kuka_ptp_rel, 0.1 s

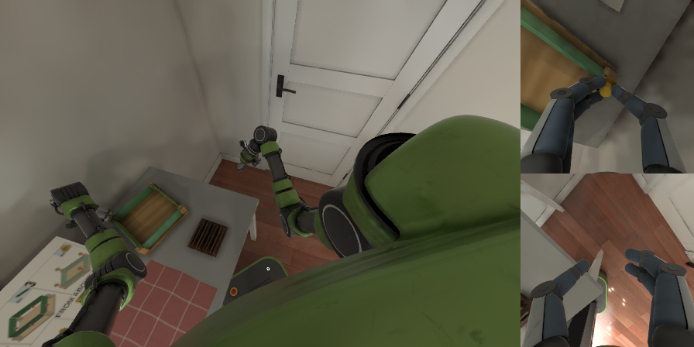R joints 11 13 101 43 -108 85, 571 -236 931, 23 0 -97, 9 -100 2, 50, tips 0 -34 146, 12 33 147, -12 33 147. L joints 17 32 67 -25 -71 -137, 665 442 899, -2 -4 -100, 53 85 -4, 7, tips 0 13 145, 12 -10 146, -12 -12 146. Torso joints 664. Base. Camera 96 -34 1656, 47 -27 -84, -50 -87 0

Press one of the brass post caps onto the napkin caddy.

R: GRIP(50.5)
L: PTP_REL {A1 0.00, A2 -0.02, A3 0.05, A4 0.00, A5 -0.02, A6 -0.01}
L: GRIP(0.0)
